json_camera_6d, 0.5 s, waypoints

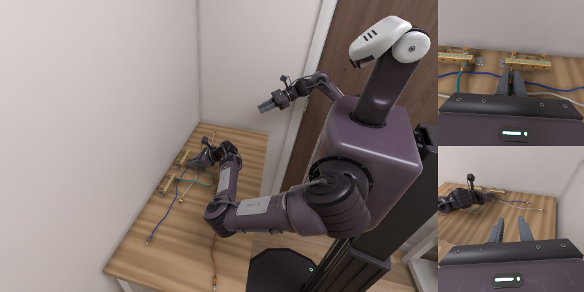R 204 -179 1047, -88 43 22, -10 -61 79, 28. L -133 78 1027, -82 29 49, 26 -58 77, 10. Base. Camera 730, 3 -79 -61
{"right": {"position": [0.204, -0.179, 1.047], "rotation": [-0.473, -0.669, -0.573, -0.100, -0.605, 0.790], "gripper": 0.028}, "left": {"position": [-0.133, 0.078, 1.027], "rotation": [-0.511, -0.758, -0.405, 0.256, -0.584, 0.770], "gripper": 0.010}, "base": [0.000, 0.000, 0.000]}

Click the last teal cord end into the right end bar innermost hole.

{"right": {"position": [0.204, -0.179, 1.047], "rotation": [-0.472, -0.669, -0.573, -0.100, -0.605, 0.790], "gripper": 0.028}, "left": {"position": [-0.144, 0.077, 1.027], "rotation": [-0.538, -0.689, -0.487, 0.259, -0.684, 0.682], "gripper": 0.000}, "base": [0.000, 0.000, 0.000]}
